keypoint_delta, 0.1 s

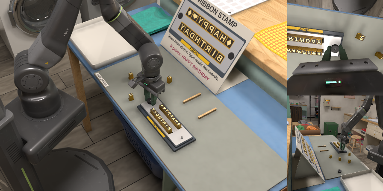R 18 1020 951, 0 100 0, -70 0 71, 25. Base. Camera 1072, -1 72 69, 100 1 0

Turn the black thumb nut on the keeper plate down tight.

R500499501474501513526501487 B500500500
